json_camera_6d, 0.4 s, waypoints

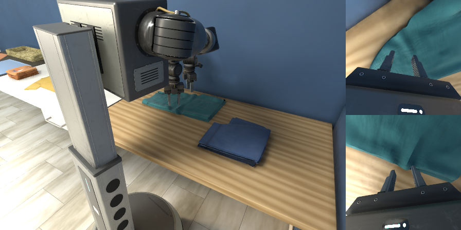R 7 -72 1233, 2 84 54, 99 -8 9, 42. L 111 -174 1368, 7 80 59, 34 54 -77, 46. Base. Camera 1460, -1 -85 -53
{"right": {"position": [0.007, -0.072, 1.233], "rotation": [-0.116, -0.534, 0.837, 0.993, -0.079, 0.087], "gripper": 0.042}, "left": {"position": [0.111, -0.174, 1.368], "rotation": [0.938, -0.255, 0.234, 0.339, 0.541, -0.770], "gripper": 0.046}, "base": [0.000, 0.000, 0.000]}

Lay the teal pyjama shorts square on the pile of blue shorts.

{"right": {"position": [-0.003, -0.070, 1.229], "rotation": [-0.571, -0.438, 0.694, 0.820, -0.340, 0.460], "gripper": 0.042}, "left": {"position": [0.093, -0.170, 1.350], "rotation": [0.988, 0.048, -0.144, -0.146, 0.560, -0.816], "gripper": 0.046}, "base": [0.000, 0.000, 0.000]}
